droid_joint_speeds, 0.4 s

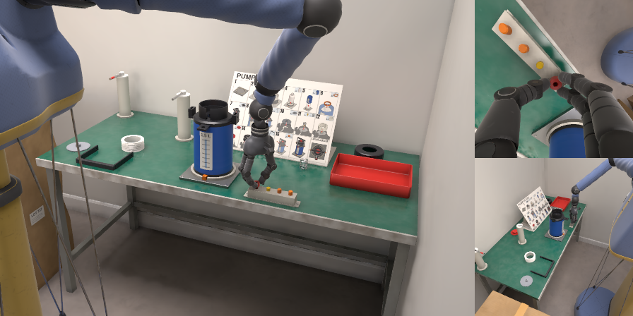R joints 79 69 -119 102 -51 -12 -15, 565 -553 67, 1 0 -100, -71 71 0, 12, tips 0 -18 176, 15 17 178, -15 17 178. Torso joints 874. Base. Camera -838 -968 846, 85 30 -43, 34 -94 2

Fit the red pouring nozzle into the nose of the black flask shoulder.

[0.17, 0.07, 0.16, 0.28, -0.36, -0.02, 0.42, 1.00, 0.000, 0.000, 0.000, 0.000, 0.000, 0.000, 0.000, 0.000, 0.000, 0.000, 0.000, 0.000, 0.000]
